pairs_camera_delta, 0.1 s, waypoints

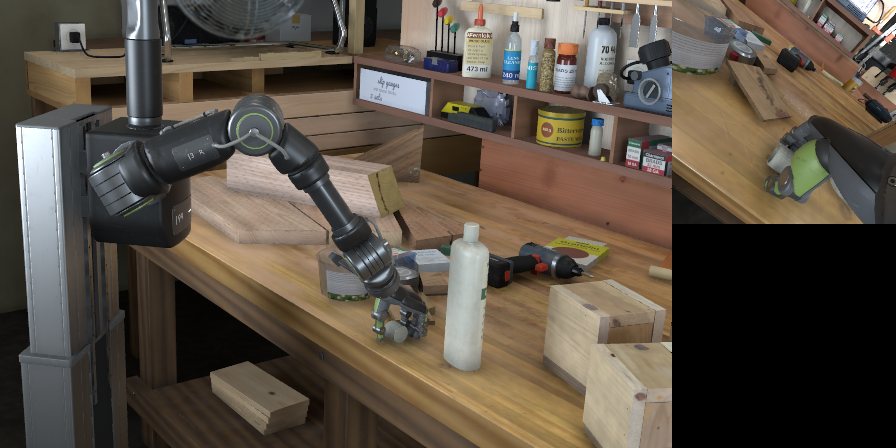R 113 203 1822, -12 91 39, 82 -14 56, 50, tips 16 17 113, 24 83 114, 6 83 114, -11 83 111, -28 82 98. Camera 731, 3 -96 -29

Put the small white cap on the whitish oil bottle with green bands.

position x=+1 y=+0 z=-1 rotation rx=+0.1 ry=-0.3 rz=-0.1 grip=-10 thumb thumb_x=+0 thumb_y=+5 thumb_z=+0 index index_x=+0 index_y=-5 index_z=+0 middle middle_x=+1 middle_y=-5 middle_z=+0 ring ring_x=+0 ring_y=-5 ring_z=+0 little little_x=+0 little_y=-5 little_z=+1
